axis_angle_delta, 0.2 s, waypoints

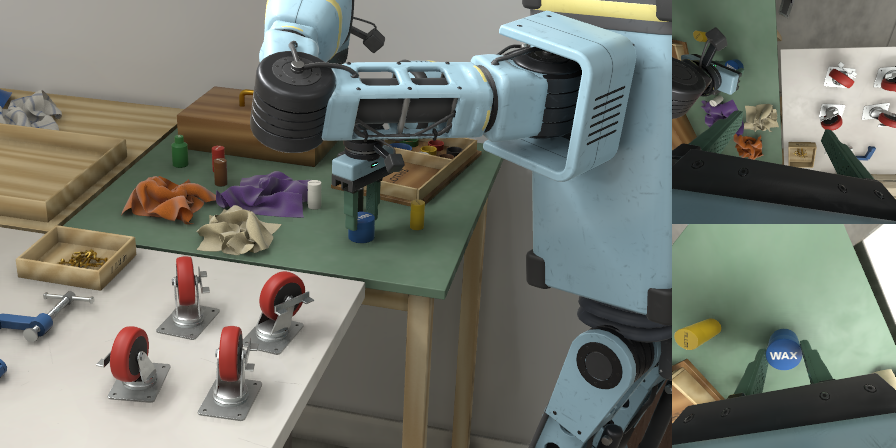R 418 142 899, 0 1 -100, -7 100 1, 45. L 373 312 1154, 14 3 -99, -24 97 -1, 110. Base. Camera -774 1424 1748, 63 -64 -44, -71 -70 1

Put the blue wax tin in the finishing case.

right position: 0.0 0.0 0.0; gripper: 3.6
base: 0.0 0.0 0.0
